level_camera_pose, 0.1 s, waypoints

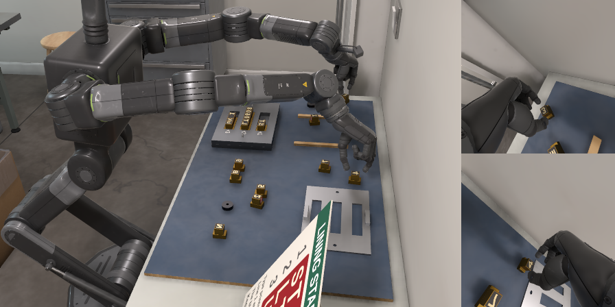R 278 731 1035, -6 96 -26, 97 0 -23, 17, tips 15 24 124, 15 69 126, 6 43 74, -10 40 66, -21 39 59. L 328 724 1452, 0 100 -1, -71 -1 -71, 17, tips 15 -25 124, 15 -70 126, 7 -43 74, -10 -40 66, -21 -39 60. Base. Camera 1670, -2 55 84, 100 5 0
R569683509494596474597500477017t500500500i500500500m500500500r500500500l500500500 L582681613500600499429499429017t500500500i500500500m500500500r500500500l500500500 B500500500

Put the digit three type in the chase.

R570687509493597475597500474017 L582681613500600500429499430017i501501500r500499499
